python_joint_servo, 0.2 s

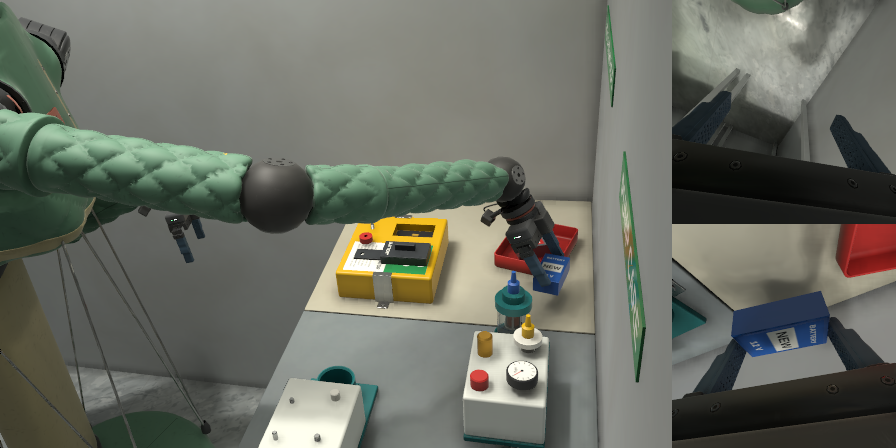R joints 81 25 -103 55 -117 62 -102, 1084 -291 894, 39 -28 -88, 59 81 0, 89. L joints -28 7 -14 144 2 -107 7, 328 156 808, 12 -8 -99, 18 98 -6, 110. Torso joints 778. Camera 613 -1439 1774, 4 85 -52, 99 -12 -12
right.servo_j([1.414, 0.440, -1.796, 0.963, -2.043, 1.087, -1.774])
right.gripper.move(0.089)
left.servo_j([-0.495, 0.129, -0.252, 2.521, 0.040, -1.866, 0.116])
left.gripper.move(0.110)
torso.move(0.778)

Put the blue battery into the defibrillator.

right.servo_j([1.455, 0.448, -1.780, 1.052, -2.021, 1.220, -1.608])
right.gripper.move(0.079)
left.servo_j([-0.494, 0.129, -0.251, 2.521, 0.041, -1.866, 0.116])
